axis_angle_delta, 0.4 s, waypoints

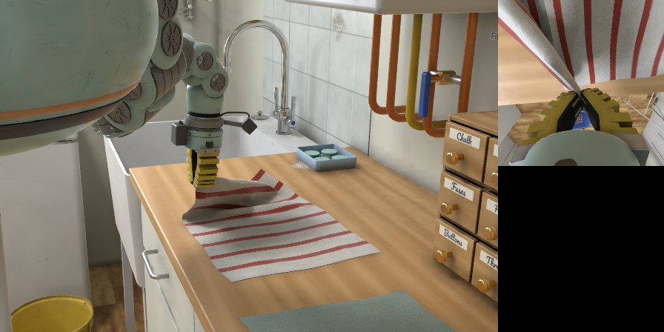R 530 74 96, -7 4 -100, -65 -76 2, 1. Camera -401 -477 470, 86 42 -31, 44 -90 0

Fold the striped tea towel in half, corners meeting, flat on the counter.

position: -2.8 -3.2 -0.1; rotation: 0.12 0.97 0.23 2.2; gripper: 0.1
